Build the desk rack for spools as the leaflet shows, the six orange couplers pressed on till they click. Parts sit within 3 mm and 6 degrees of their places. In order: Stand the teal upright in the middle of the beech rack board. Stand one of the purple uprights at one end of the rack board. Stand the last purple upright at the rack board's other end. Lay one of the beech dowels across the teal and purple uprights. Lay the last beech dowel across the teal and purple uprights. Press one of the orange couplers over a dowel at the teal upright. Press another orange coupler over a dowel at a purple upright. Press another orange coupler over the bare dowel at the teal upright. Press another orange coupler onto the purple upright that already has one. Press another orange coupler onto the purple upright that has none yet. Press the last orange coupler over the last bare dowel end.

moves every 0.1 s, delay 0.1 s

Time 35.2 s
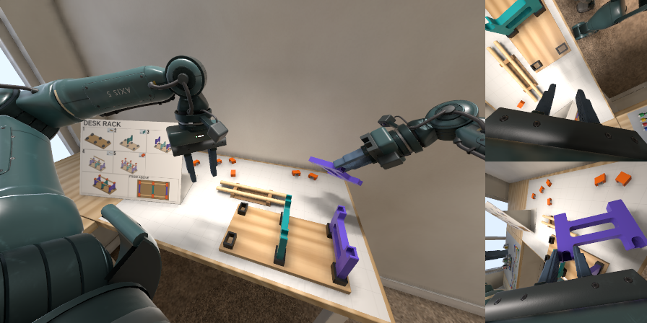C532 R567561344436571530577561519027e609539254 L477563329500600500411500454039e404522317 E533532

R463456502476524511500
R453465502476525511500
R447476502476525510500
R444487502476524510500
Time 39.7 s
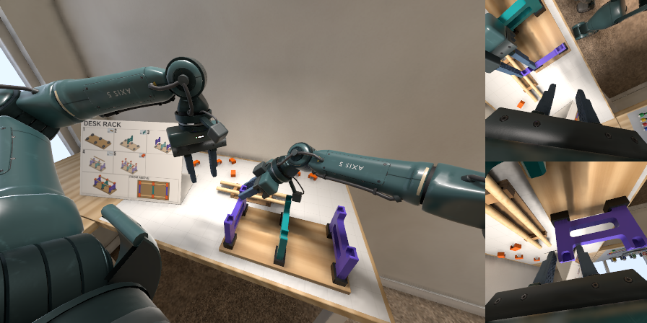C532 R501589346433571522469500405039e579535274 L477563329500600500411500454039e404522317 E533532

hold
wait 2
R505492495 L505502505500508500490
R512484489499500499500 L512505509500516500500
R525481478498500496500 L519509513500525499500e514490508
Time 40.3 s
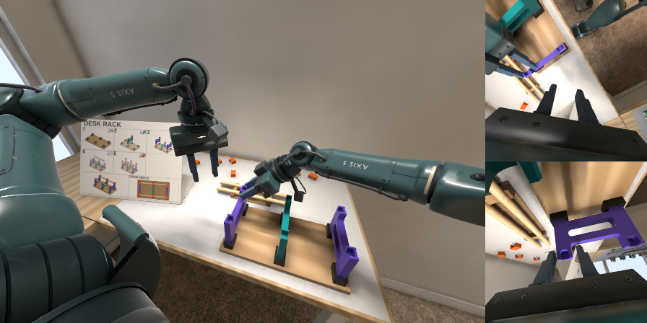C532 R504586344434572521469500405039e582532272 L479564331500600500407500464029e406521318 E533532

R535483466497500492500 L524512516500532498500e518489510
R541486461497500491500 L526513518500535498500
R544488459497499491500 L526513519500536498500
R545489458497499491500 L527513519501536498500
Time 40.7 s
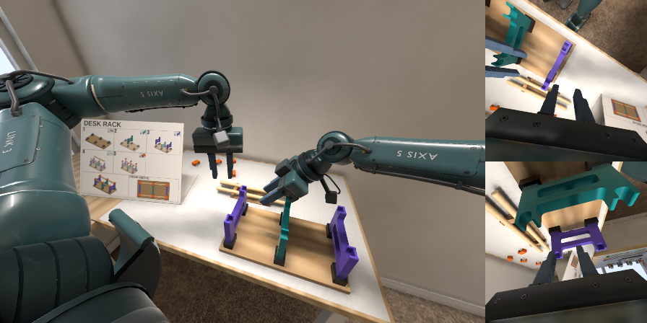C532 R518580330442579519469500405039e592521264 L489569338502600499400502508029e413518322 E533532

R545490457496500490500 L527513518501536498500
R544491457496500490500 L526513518501536497500e523499512
R544491457496499490500 L525513518502536497500e523500511
R545492457496499490500 L525514518502536497500e524503511
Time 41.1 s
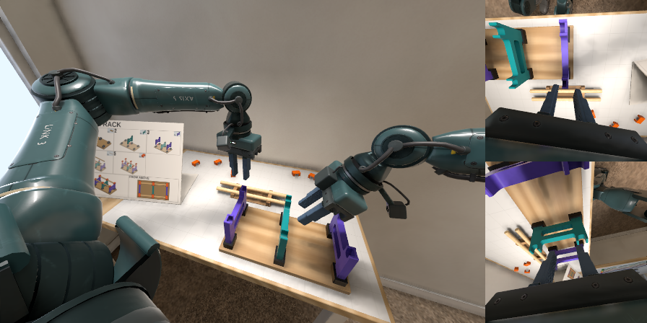C532 R537576312454587515469501405039e604509247 L500575346504600498419505559029e424517328 E533532

R546492457496500490500 L526516518502537497500
R545492457496500491500 L525517517502536497500
R546491456496500490500 L524519517502536497500
R546492457496499490500 L522521516503536498500
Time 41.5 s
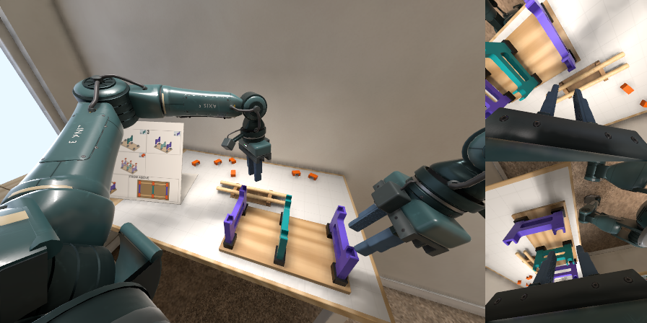C532 R557571293466594511469500405039e613503228 L512582354507600497462505593029e434519333 E533532

R545492458496499490500 L520524514503536497500
R546492457496500490500 L516527512503536497500e516513507
R545491456496500490500 L512527509503533497500e512512505
R545491456496500490500e511521453 L506524505502522498500
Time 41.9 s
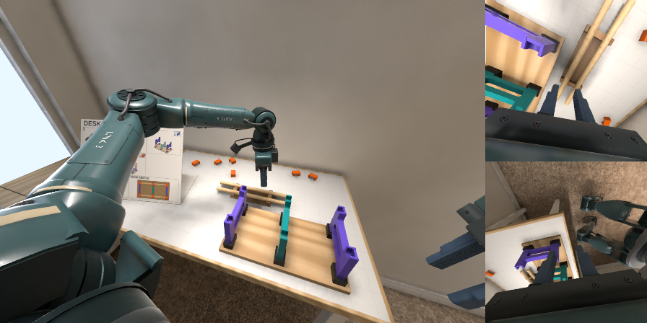C532 R579568272482598506470500405039e619504201 L520595360509600497521501598029e445527338 E533532

R545492457496500490500e513532456 L502520502501511499500
R545492458496500491500e509533459 L501512501
R541492462496500491500
R532494470497500493500
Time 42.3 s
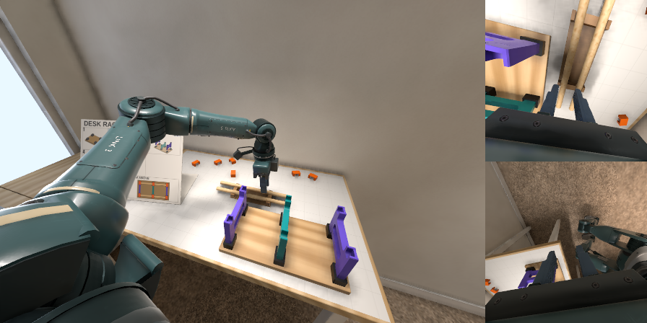C532 R598564254495600502469500405039e623518183 L521600361510599497531500595029e446530339 E533532

R522497480498500495500 L499499500500500500500
R511499490
hold
R501499500
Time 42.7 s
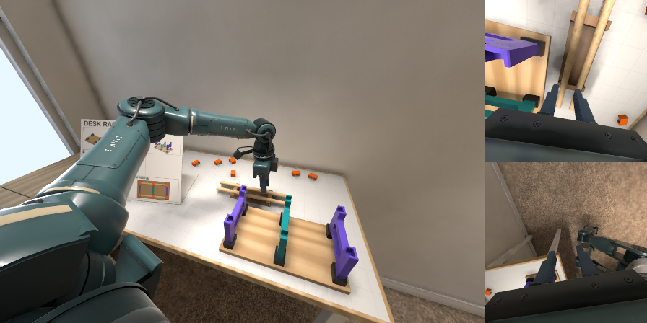C532 R603563249499600501469500405039e623522178 L521600361510599497531500595029e445529339 E533532

hold
hold
hold
L500509499
L499518498
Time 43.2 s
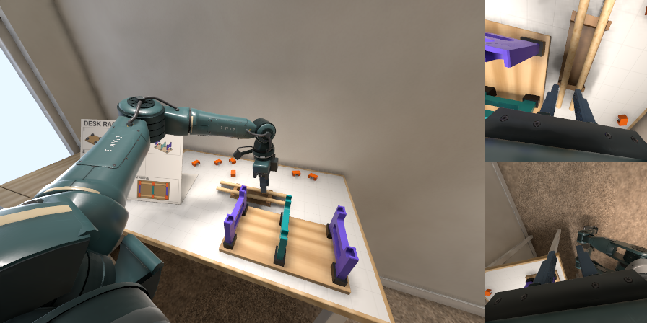C532 R603563249499600500469500405039e623522178 L521600361510599497531500595029e446529339 E533532

L499525498
L499527499500500500496
L499522499
L499515500
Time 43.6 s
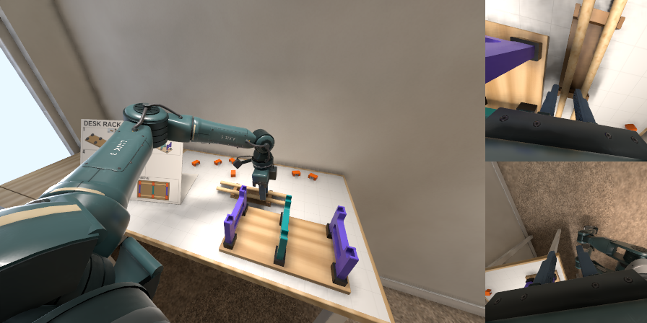C532 R603563249499600500469500405039e623522178 L520611360510599497531500595025e446535340 E533532

L500507500
hold
L500500500
L500500500500500500475
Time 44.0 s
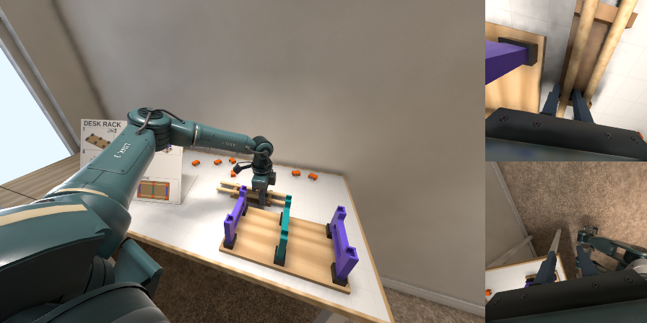C532 R603563249499600500469500405039e623522178 L520614360510599497531500595025e447536340 E533532

hold
hold
hold
hold
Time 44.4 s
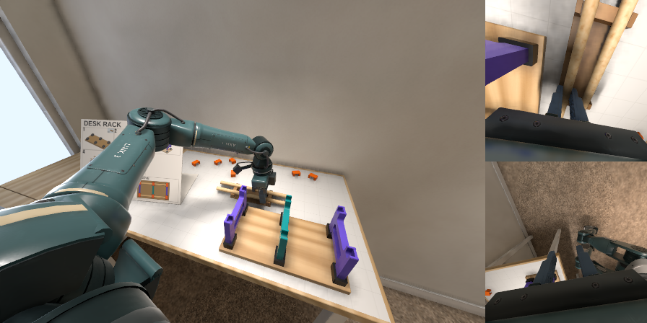C532 R603563249499600500469500405039e623522178 L520614360510599497531500595014e447536340 E533532

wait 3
L500488500
L501473500
L503457497
L506448492e498475495
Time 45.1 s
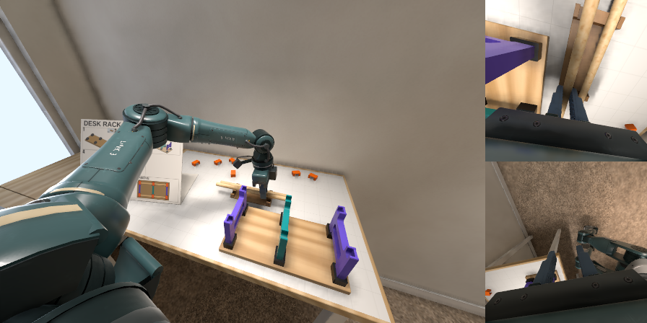C532 R603563249499600500469500405039e623522178 L521603359510599497531500595014e445531339 E533532

L514446484
L523452476
L531464467
L536478461
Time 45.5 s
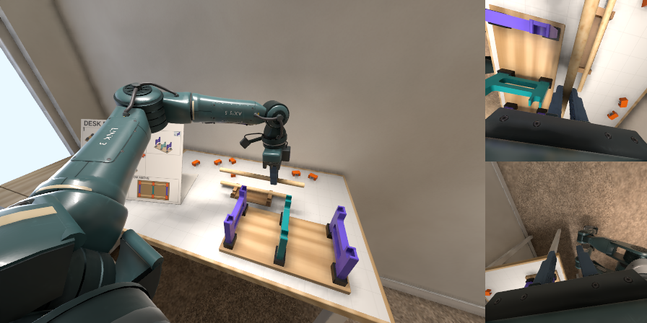C532 R603563249499600500469500405039e623522178 L528584352510599497531500595014e448523337 E533532

L539489458e535486495
L537498461
L526507472
R500500500 L514513486
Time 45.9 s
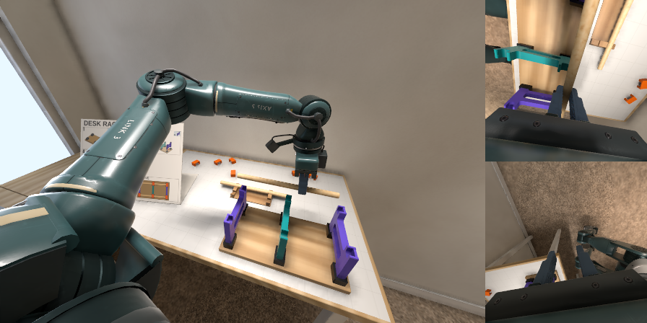C532 R603563249499600500469500405039e623522178 L544580334510599497531500595014e462517336 E533532

L505510495
hold
L500500500
hold
hold
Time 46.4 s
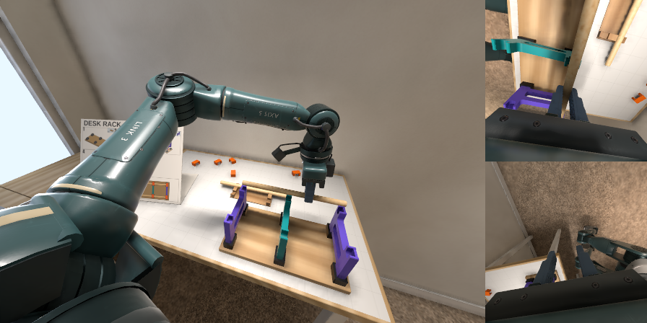C532 R604563249499600500469500405039e623522178 L547584332510599496531500595014e466518335 E533532

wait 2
L500503501501500502500
L499507501501499503500
L499509500
L500509500500500501500
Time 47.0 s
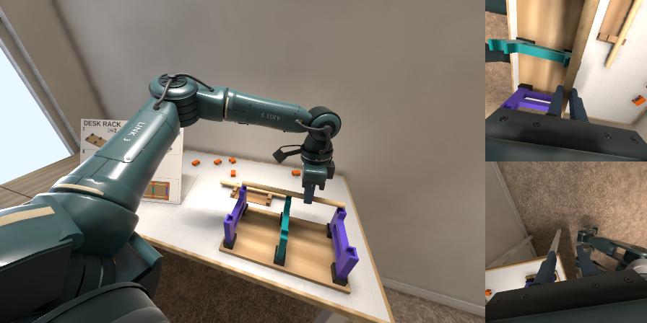C532 R603563249499600500469500405039e623522178 L546586332507600497530500595014e468519335 E533532

L501507500
L503504499
L502504499500500499500
L501506500
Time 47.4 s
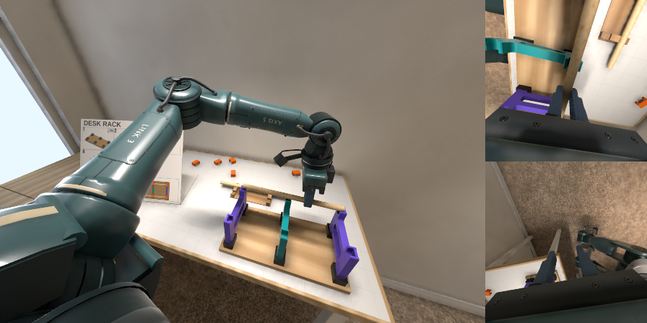C532 R604563249499600500469500405039e623522178 L547588332507600497531501595014e469520336 E533532

L499506501500500498500
L499506501500500498500
L499504501
L500503500499500499500
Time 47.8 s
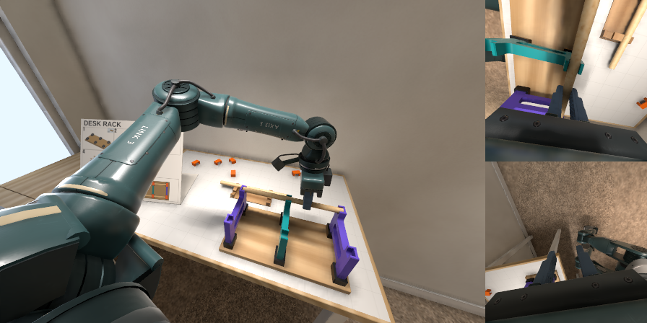C532 R604563249499600500469500405039e623522178 L547591332509600497531500595014e468521336 E533532

hold
L500500501500500500500
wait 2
L500501500500500500510
hold
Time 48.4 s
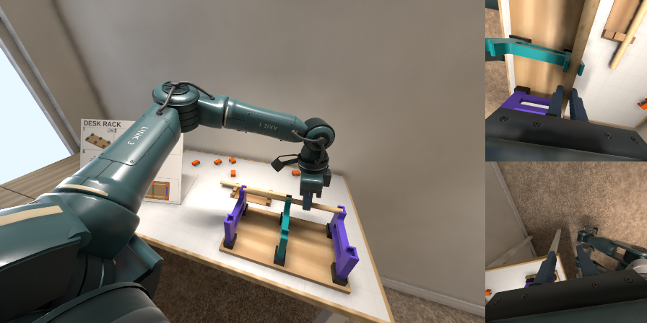C532 R604563249499600500469500405039e623522178 L547591332510599496531501595014e467522337 E533532

hold
L500500500
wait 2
L496490500
L490480499500500499500
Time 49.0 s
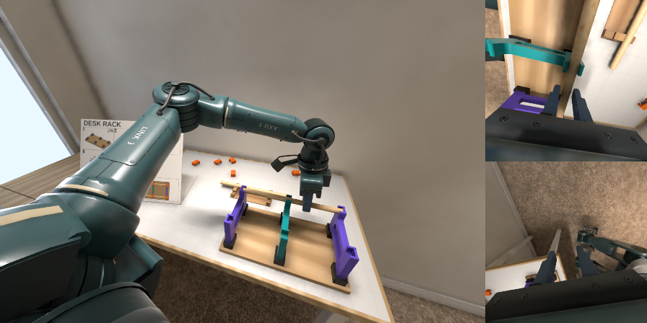C532 R604563249499600500469500405039e623522178 L547591332510599496531501595024e467522337 E533532

L476474497500500497500
L463473499499500496505
L460473512498500496500e451494497
L466476528498500496500e458499496
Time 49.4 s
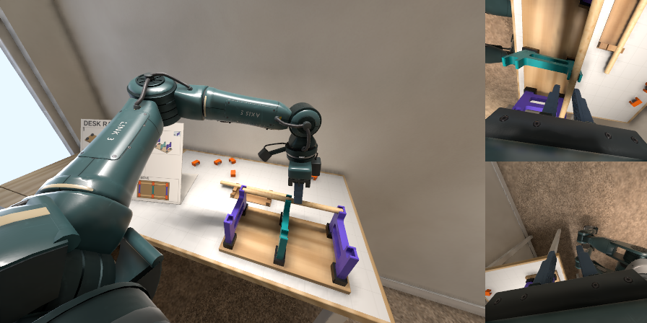C532 R604563249499600500469500405039e623522178 L535580332515599496531500595029e449518336 E533532

L476480542498501495500e471505498
L485484552498501495500
L491494554498500496500
L494506553498500495500
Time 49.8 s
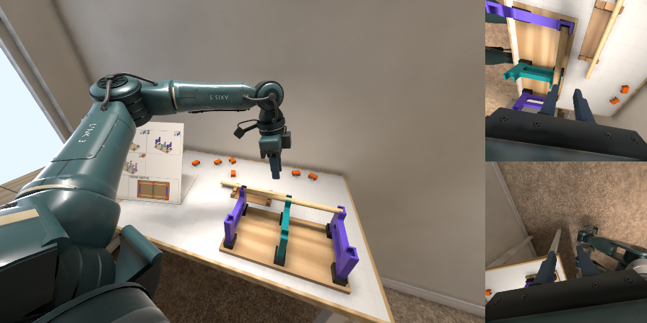C532 R604563249499600500469500405039e623522178 L526572349521597493531500595029e441520335 E533532

L496525544499500495500
L497541532499500495500
L499550519499500495500
L500550509499500496500e497522503
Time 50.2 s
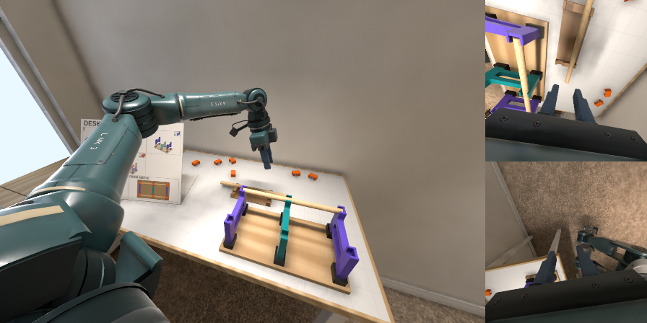C532 R604563249499600500469500405039e623522178 L523581368528595490531501595029e441528338 E533532

L500538503e500513502
L500525501500500499500
L501513500
hold
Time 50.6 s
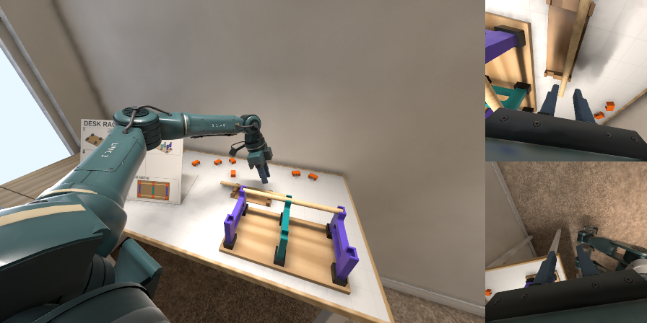C532 R604563249499600500469500405039e623522178 L523599370532594489532500595029e441535339 E533532

hold
hold
hold
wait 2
L499509499
